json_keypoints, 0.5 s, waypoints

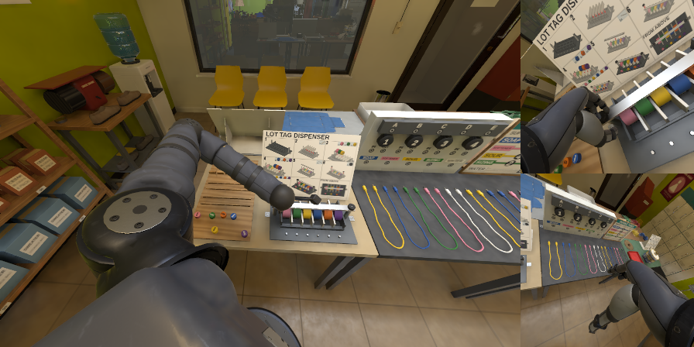R 534 -256 504, 0 0 -100, 100 0 0, 96, tips 15 -12 123, 21 106 124, 4 106 125, -13 107 122, -28 104 102. L 437 283 100, -1 0 -100, -75 -67 0, 20, tips 15 -23 124, 15 -73 126, 6 -44 74, -10 -40 66, -22 -39 60. Base. Head 46 45. Camera 109 57 680, 49 50 -71, 72 -70 0
{"right": {"points": [534.6, -255.9, 623.9, 476.3, -255.8, 504.0, 592.3, -255.9, 503.7], "thumb": [14.9, -12.0, 123.1], "index": [21.1, 105.7, 124.2], "middle": [3.9, 106.3, 125.3], "ring": [-12.5, 106.7, 121.6], "little": [-28.1, 104.4, 102.2]}, "left": {"points": [437.4, 282.2, 219.9, 421.7, 269.3, 99.9, 451.4, 295.9, 99.8], "thumb": [15.0, -23.4, 124.1], "index": [15.1, -73.0, 125.9], "middle": [5.8, -43.6, 74.3], "ring": [-9.8, -40.0, 65.8], "little": [-21.7, -39.0, 59.5]}, "base": [0.0, 0.0, 0.000], "head": [0.802, 0.794]}

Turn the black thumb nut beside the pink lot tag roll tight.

{"right": {"points": [532.5, -255.0, 624.9, 474.4, -254.8, 505.0, 590.4, -254.9, 504.9]}, "left": {"points": [461.3, 310.0, 220.2, 446.7, 296.9, 100.3, 474.4, 323.1, 100.1], "thumb": [15.2, -23.4, 124.1], "index": [15.6, -69.4, 125.2], "middle": [5.7, -43.7, 74.5], "ring": [-9.9, -39.9, 65.4], "little": [-21.5, -39.0, 59.5]}, "head": [0.799, 0.794]}
